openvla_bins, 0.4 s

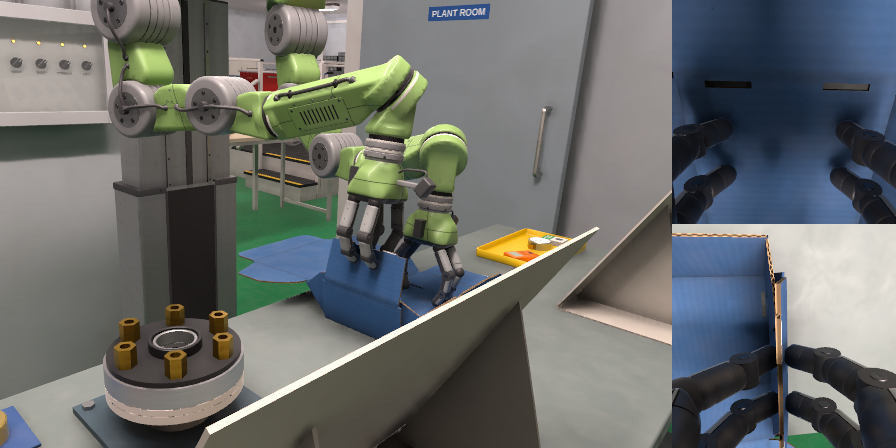R 47 53 798, -15 98 15, -63 3 -78, 1, tips 18 -9 143, 18 8 144, -18 8 143, -18 -9 144. L 154 121 960, -13 97 18, 76 21 -62, 70, tips 19 43 147, 18 -43 146, -18 -43 147, -18 43 147. Base. Camera 1269, 5 -96 -27

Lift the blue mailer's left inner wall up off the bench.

126 127 126 132 128 124 21 128 122 129 128 135 129 128 134 129 128 122 129 128 128 128 128 128 128 110 128 129 128 128 127 129 128 128 128 128 128 128 128 128 128
